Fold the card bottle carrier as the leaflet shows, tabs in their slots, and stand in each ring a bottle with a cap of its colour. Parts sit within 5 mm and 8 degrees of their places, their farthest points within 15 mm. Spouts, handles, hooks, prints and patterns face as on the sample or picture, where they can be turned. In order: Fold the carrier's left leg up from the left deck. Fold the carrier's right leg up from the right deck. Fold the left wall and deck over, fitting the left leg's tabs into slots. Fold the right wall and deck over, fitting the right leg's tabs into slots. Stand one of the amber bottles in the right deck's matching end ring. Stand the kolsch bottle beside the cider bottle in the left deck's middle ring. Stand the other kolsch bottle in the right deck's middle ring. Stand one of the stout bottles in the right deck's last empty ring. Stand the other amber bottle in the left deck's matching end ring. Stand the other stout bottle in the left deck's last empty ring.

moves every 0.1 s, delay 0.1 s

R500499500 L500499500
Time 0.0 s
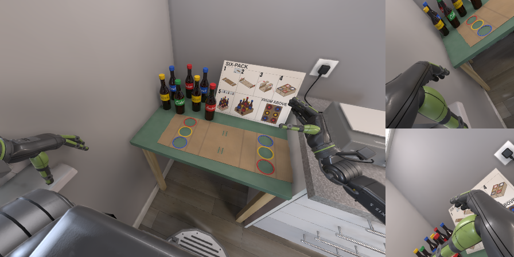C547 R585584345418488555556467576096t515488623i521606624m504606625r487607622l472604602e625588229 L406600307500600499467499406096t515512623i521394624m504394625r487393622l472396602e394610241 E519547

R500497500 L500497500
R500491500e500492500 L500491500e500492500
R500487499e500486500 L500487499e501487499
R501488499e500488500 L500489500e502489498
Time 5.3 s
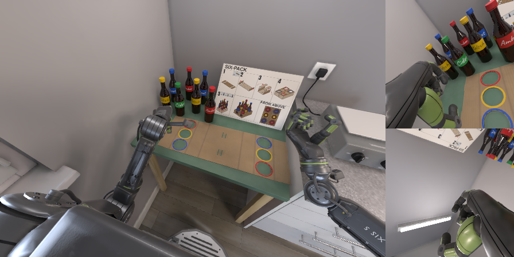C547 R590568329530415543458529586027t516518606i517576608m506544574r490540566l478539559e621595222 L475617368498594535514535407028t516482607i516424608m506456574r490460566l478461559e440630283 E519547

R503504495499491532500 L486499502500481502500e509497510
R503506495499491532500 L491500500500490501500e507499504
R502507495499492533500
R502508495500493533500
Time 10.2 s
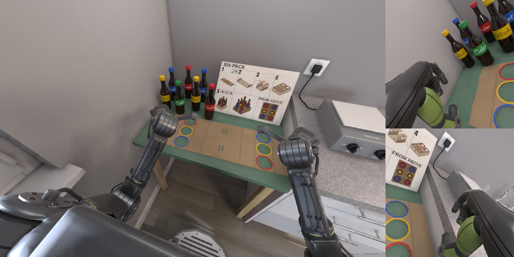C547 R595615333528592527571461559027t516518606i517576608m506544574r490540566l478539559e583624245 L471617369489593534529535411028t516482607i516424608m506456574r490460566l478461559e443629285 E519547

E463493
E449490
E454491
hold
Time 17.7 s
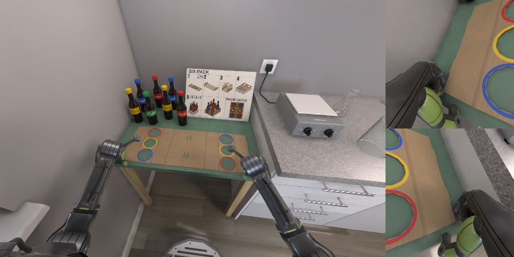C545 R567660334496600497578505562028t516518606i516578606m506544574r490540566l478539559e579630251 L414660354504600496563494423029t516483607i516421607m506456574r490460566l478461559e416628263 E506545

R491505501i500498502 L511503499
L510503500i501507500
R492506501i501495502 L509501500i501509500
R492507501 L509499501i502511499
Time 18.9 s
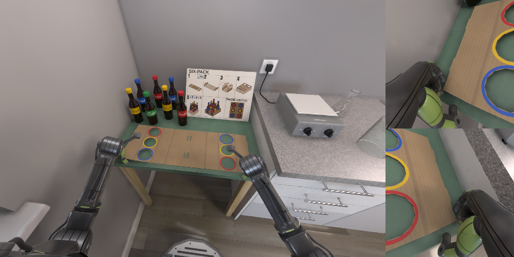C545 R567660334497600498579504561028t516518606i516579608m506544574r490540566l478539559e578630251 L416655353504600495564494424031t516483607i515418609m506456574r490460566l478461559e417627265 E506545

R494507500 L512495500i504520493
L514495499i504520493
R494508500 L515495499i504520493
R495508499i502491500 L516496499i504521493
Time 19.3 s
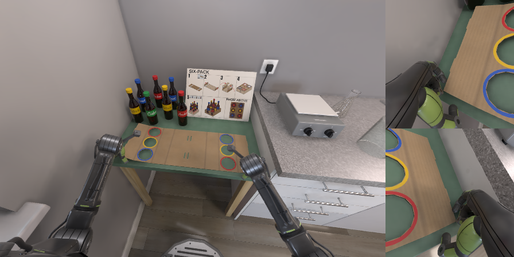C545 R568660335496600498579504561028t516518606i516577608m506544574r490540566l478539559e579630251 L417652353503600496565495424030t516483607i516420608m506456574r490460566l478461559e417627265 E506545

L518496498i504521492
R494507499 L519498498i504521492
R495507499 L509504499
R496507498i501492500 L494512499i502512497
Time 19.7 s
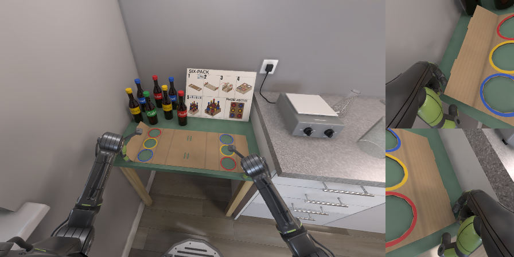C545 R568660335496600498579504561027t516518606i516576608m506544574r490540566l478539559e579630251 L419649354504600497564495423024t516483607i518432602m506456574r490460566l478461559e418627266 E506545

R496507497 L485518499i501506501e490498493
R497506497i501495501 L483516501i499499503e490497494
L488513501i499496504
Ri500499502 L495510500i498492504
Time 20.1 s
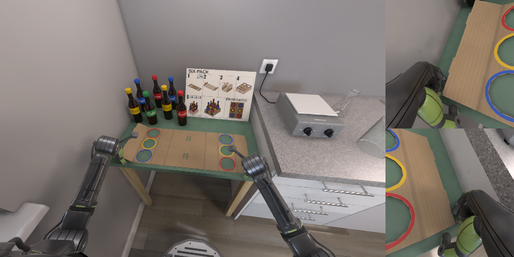C545 R568661335495600497578505562025t516518606i517571606m506544574r490540566l478539559e579629250 L413656354505600494562493422020t516483607i519438603m506456574r490460566l478461559e414626264 E506545

Ri500501502 L499505499i498488504
Ri500502502 Li498489502
Ri500503502 Li499493501
Ri499504503
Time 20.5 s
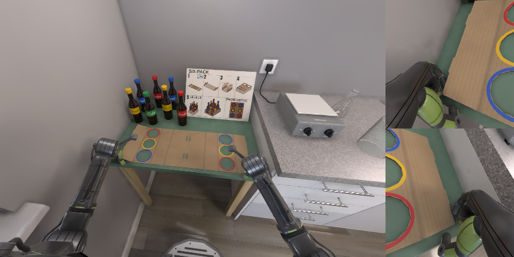C545 R568661335495600497578505562025t516518606i517571606m506544574r490540566l478539559e579629251 L412659354505600495562493422027t516483607i516425607m506456574r490460566l478461559e414627263 E506545

Ri499505503
Ri499505503
Ri499506503 L501500500
Ri499506504 L502500501
Ri499507504
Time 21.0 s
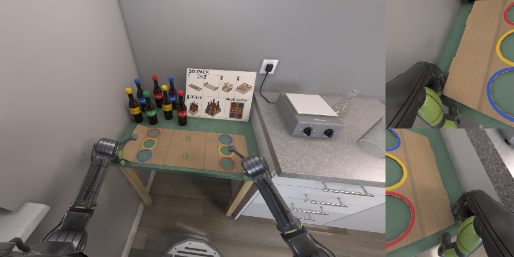C545 R568661334495600497578505563026t516518606i517573606m506544574r490540566l478539559e579630251 L412659354505600495562493422028t516483607i516424607m506456574r490460566l478461559e415627263 E506545

Ri499507504
Ri499508504
hold
Ri499509504 L501499500e506503500
Le517507500
Ri499509505 Le525509501
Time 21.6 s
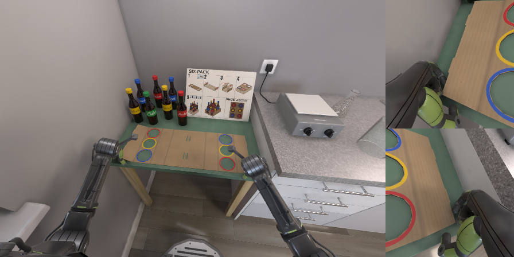C545 R568661334495600497578505563026t516518606i517574606m506544574r490540566l478539559e579630251 L412659354505600495562493422028t516483607i516424607m506456574r490460566l478461559e416627264 E506545

Ri498510505 Le528509502
L501500500e526507503
Le515504502
Ri498511504
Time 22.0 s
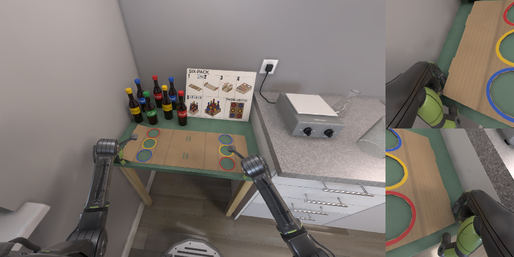C545 R568660334495600497578505563026t516518606i516575607m506544574r490540566l478539559e579630251 L412659354505600495562493422028t516483607i516424607m506456574r490460566l478461559e428631265 E506545

hold
Ri498511505 L501499500
Ri498511505
R501506499 L502500500
R500507499i498512504 L505501497
R500507500 L508502495
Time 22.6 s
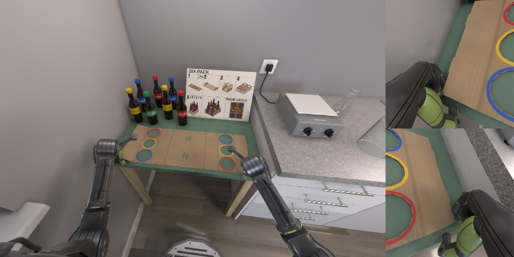C545 R567660334496600498578505563027t516518606i516576608m506544574r490540566l478539559e579630251 L412659354505600495562493422028t516483607i516424607m506456574r490460566l478461559e428631265 E506545

R498507500 L511499496
R497507500 L512494498
L512487499
L513482500
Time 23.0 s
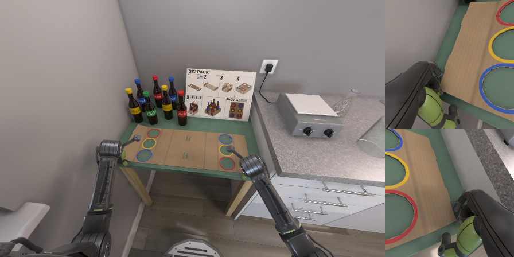C545 R567660334496600498578505562029t516518606i516579607m506544574r490540566l478539559e578630251 L416657352504600495563493422028t516483607i516423608m506456574r490460566l478461559e430632263 E506545

R500507500i499507504 L517480500e498498506
R501507500 L521480499e493497506
Ri499505504 L526483497499505500500i500503499m499501501e497498503
R501507500 L531488496499509500500i501504499e503500500
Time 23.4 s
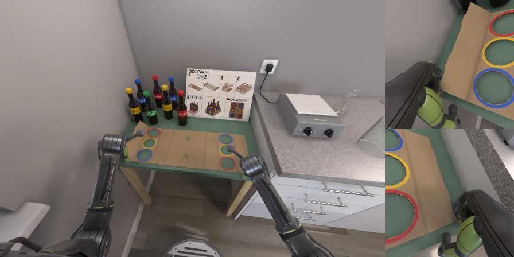C545 R567660335496600498578505562029t516518606i516580608m506544574r490540566l478539559e579630251 L424648351504600495561494421030t516483607i515420608m506456574r490460566l478461559e429631266 E506545

R502508499i499504504 L533496495500511500500i501506499e506502496
R502508499i499504504 L532503495500512500500i501506499m500500501e505504493
R502508498i499504504 L529510495499512499500i501506499
R502507498 L525515496499512499500m501499500
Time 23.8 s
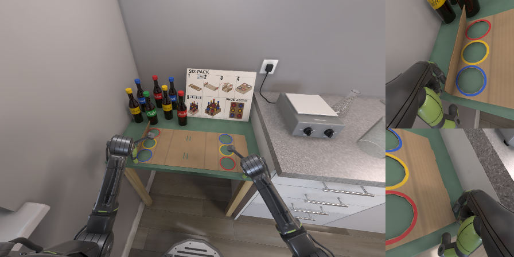C545 R567660335496600498578505563028t516518606i516577608m506544574r490540566l478539559e579630251 L436648349503600494547494412028t516483607i516423608m506457575r490460566l478461559e431632263 E506545

L520518496500511500500i501504499
L515520497500510500500
L510520498499508500500
L506516498500506500500i500501500
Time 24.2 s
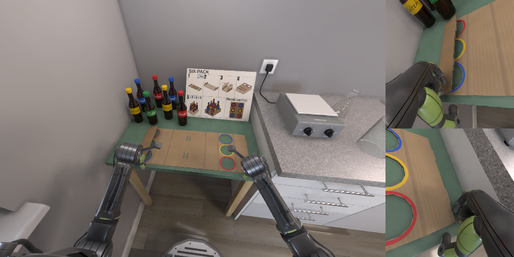C545 R568660335496600498578505563027t516518606i516577608m506544574r490540566l478539559e579630251 L442656347502600494534493406026t516483607i517426606m506456575r490460566l478461559e431633259 E506545

L502510499
Ri499506503 L501504499i500499501
Li499498502
Li499497503
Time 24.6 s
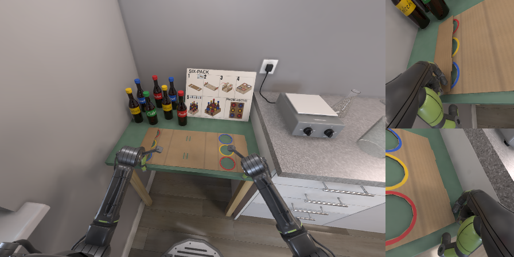C545 R568660335495600498578505563027t516518606i516577608m506544574r490540566l478539559e579630251 L443658347502600495532494405026t516483607i517427605m506456575r490460566l478461559e430633257 E506545

hold
Li499496504
hold
L501502500i499495504
Ri498505502 L499495500i499495504
L495486500499500500500i499494504
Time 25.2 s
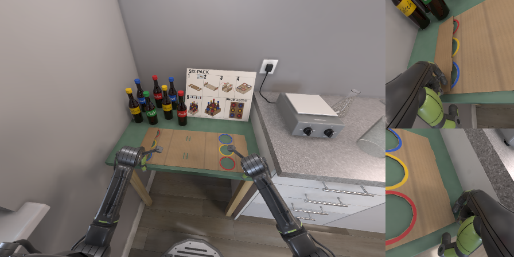C545 R567660335495600498577505563027t516518606i516577608m506544574r490540566l478539559e579630251 L443657347502600495532494405027t516483607i516425607m506456575r490460566l478461559e430633257 E506545

L487479502504502502500
L480477502510504504500
L473482502513504504500i500500499
R501506497 L469488503513504504500
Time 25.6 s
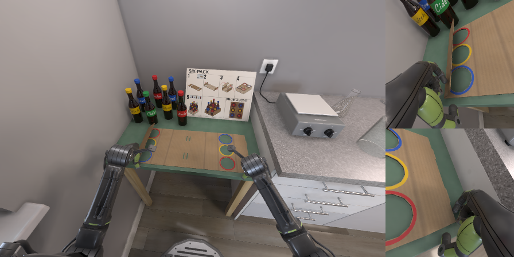C545 R567660335495600498578505563027t516518606i516576607m506544574r490540566l478539559e579630251 L436649348499600504528505404029t516483607i516420610m506456575r490460566l478461559e426632256 E506545

R503505497 L467491504512504504500i500502499
R506504497 L467491504511505503500i500502499
R509502496 L471484503511504503500
R510498496i498505504 L476477502511502503500i500501499
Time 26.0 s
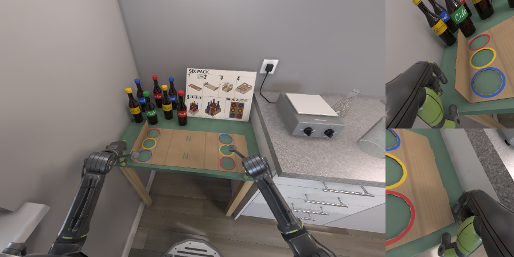C545 R569660334495600497577506563027t516518606i516577607m506544574r490540566l478539559e580629250 L421645350495597522521523405028t516483607i516422608m506456575r490460566l478461559e416630247 E506545

R507494497 L485476502509501502500i500501499
R504491498 L492481501506500501500
R502492500i500499499 L497490500
Ri501496497
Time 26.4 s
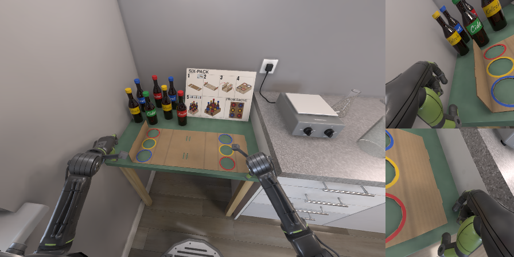C545 R571657333495600496578507563029t516518606i515581611m506544574r490540566l478539559e581629250 L414636352493594533519534408028t516483607i516424607m506456575r490460566l478461559e410627243 E506545

Ri501496497
hold
R500499499
Ri500499500
L500499498
hold
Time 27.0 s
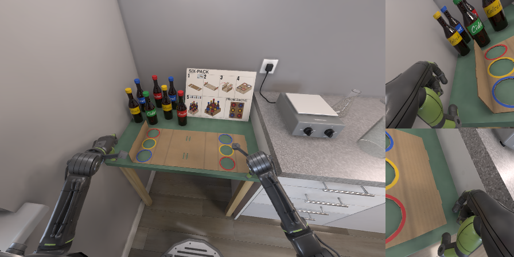C545 R571657333495600496578507563027t516518606i516577608m506544574r490540566l478539559e581629251 L414636352493594533519534408028t516483607i516424607m506456575r490460566l478461559e410627243 E506545

hold
hold
Lt504498501i500497502
Lt527484503i500481507m499498516r500500505l501500501
Lt546464496i502461506m497474544r499491534l500500516
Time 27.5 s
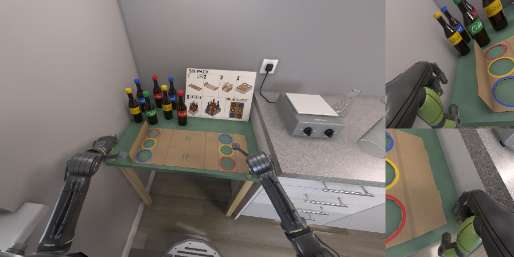C545 R571657333495600496578507563027t516518606i516576608m506544574r490540566l478539559e581629251 L414636352493594533519534408027t525479609i516417611m506457579r490460567l479461560e410627243 E506545

Lt547447482i508446492m497422544r494448553l492479540
Lt523439470i508457484m499402513r493405529l482436536
Lt494446469i508475484m501420481r494413499l481419506
Lt486468480l488445488
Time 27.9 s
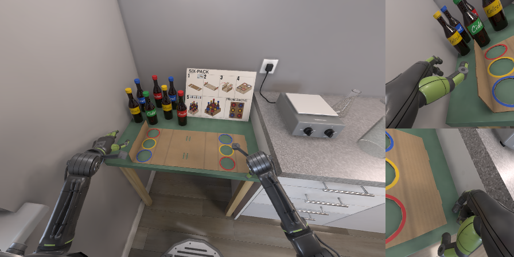C545 R571657333495600496578507563027t516518606i516576608m506544574r490540566l478539559e581629251 L414636352493594533519534408038t573419587i523363603m503369619r484388618l466419605e410627243 E506545

Lt493490493i501500501m500491491r500487491l499486492
Lt496507507i494523519m499521514r501506504l500500499
Lt493522514i491555530m499572519r502546516l501516509
Lt481535513i492581522m501599485r505587495l510556506
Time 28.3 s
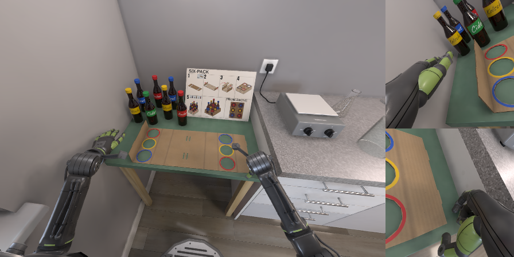C545 R571657333495600496578507563027t516518606i516576608m506544574r490540566l478539559e581629251 L414636352493594533519534408012t558407583i520382618m503379622r484378614l460389595e410627243 E506545

Lt470542502i497566507m503578457r506583458l516573478
Lt472535494i501536498m502534458r506546452l514554462
Lt481523494i501511498m501507480r502511471l509518467
Lt490510497m501502493r500501492
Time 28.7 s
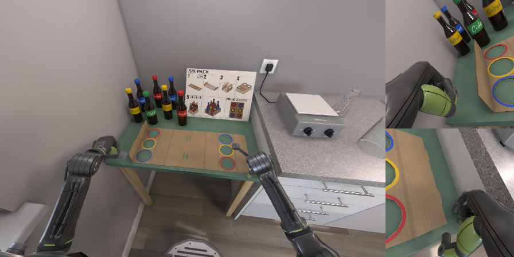C545 R571657333495600496578507563027t516518606i516576608m506544574r490540566l478539559e581629251 L414636352493594533519534408000t526452583i517446626m506457579r490460572l477462567e410627243 E506545

Lt496503497m500500495r500500494l501500494
Lt498502498i500505499r500499495l500500495
L501498499501501500500
L502498499
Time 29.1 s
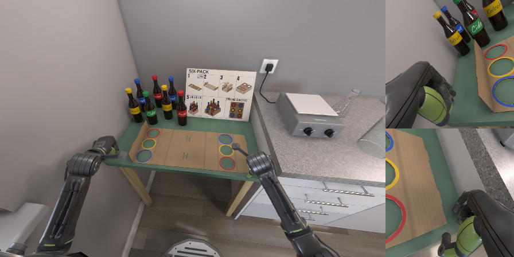C545 R571657333495600496578507563027t516518606i516576608m506544574r490540566l478539559e581629251 L414636352494594534519534408000t521456580i517451625m506457575r490460566l478461560e410627243 E506545

L502498500
L502498500
L502498500501501500500
L502497499
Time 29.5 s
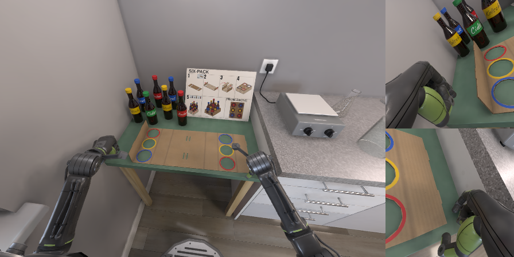C545 R571657333495600496578507563027t516518606i516576608m506544574r490540566l478539559e581629251 L415636352494594534518535408000t521456580i517452624m506457575r490460566l478461560e410627243 E506545

L501497499
hold
L501498500501501501500
L502498500
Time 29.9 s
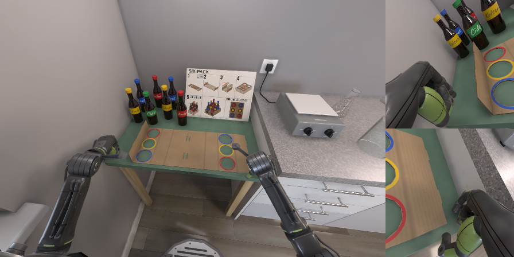C545 R571657333495600496578507563027t516518606i516576608m506544574r490540566l478539559e581629251 L415635352494593535518536408000t521456580i517452624m506457575r490460566l478461560e410627243 E506545

L502498500
L502497500500501500500
hold
L501498499501501500500
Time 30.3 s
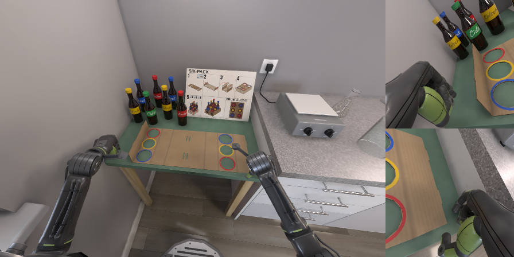C545 R571657333495600496578507563027t516518606i516576608m506544574r490540566l478539559e581629251 L416635352494593536516536408000t521456580i517452624m506457575r490460566l478461560e409627243 E506545

L502498499
L502498499
L502498500
L501498500501501500500
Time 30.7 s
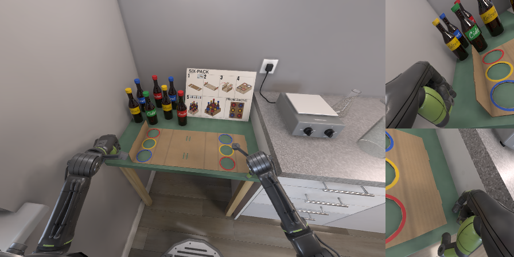C545 R571657333495600496578507563027t516518606i516576608m506544574r490540566l478539559e581629251 L416634353494593536515537408000t521456580i517452624m506457575r490460566l478461560e409627243 E506545

L501498500
L501498499
L502497499501501500500
hold
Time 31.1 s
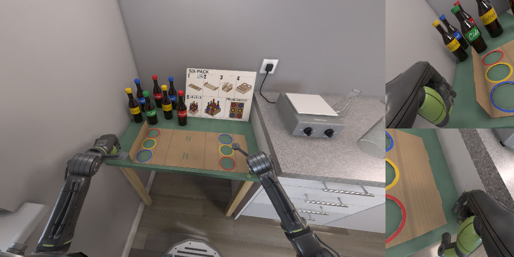C545 R571657333495600496578507563027t516518606i516576608m506544574r490540566l478539559e581629251 L417634353495593537514538409000t521456580i517452624m506457575r490460566l478461560e409627243 E506545

L501498500
L502498500
L502498500501501500500
L502497500
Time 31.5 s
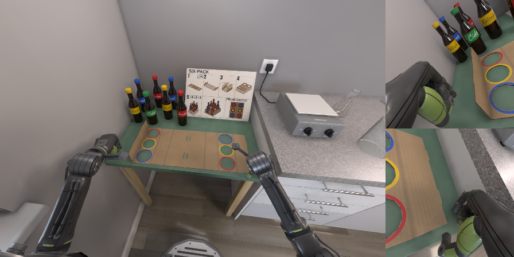C545 R571657333495600496578507563027t516518606i516576608m506544574r490540566l478539559e581629251 L418633353495592538513539409000t521456580i517452624m506457575r490460566l478461560e409627243 E506545

hold
L501498499
L502498499501501501500
L502497500
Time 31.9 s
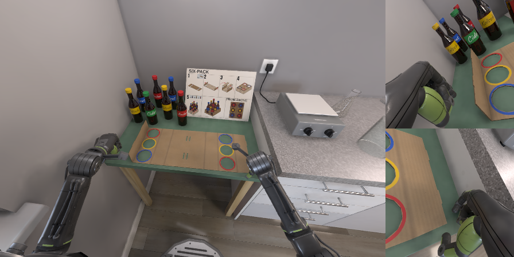C545 R571657333495600496578507563027t516518606i516576608m506544574r490540566l478539559e581629251 L418633353495592539512540409000t521456580i517452624m506457575r490460566l478461560e409627243 E506545

Le496498500
L501498499
L502498499501501500500
L504498500
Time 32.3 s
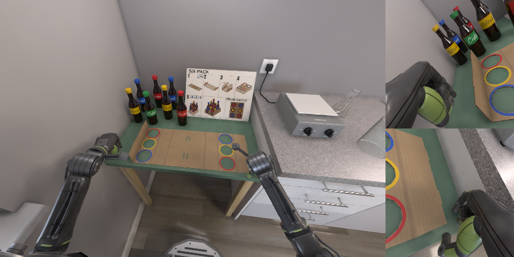C545 R571657333495600496578507563027t516518606i516576608m506544574r490540566l478539559e581629251 L418633354495592540512540409000t521456580i517452624m506457575r490460566l478461560e408626243 E506545

L506498500
L516499501
L532500503
L542503505
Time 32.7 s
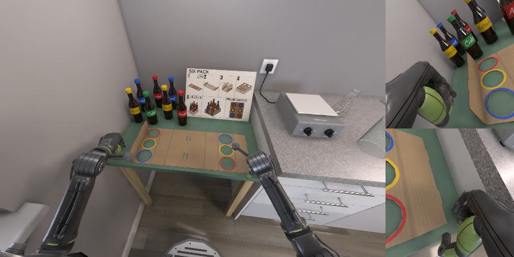C545 R571657333495600496578507563027t516518606i516576608m506544574r490540566l478539559e581629251 L426633355495591540511541409000t521456580i517452624m506457575r490460566l478461560e413629245 E506545

L545506505
L536517504500501500500
L521533502
L509543500
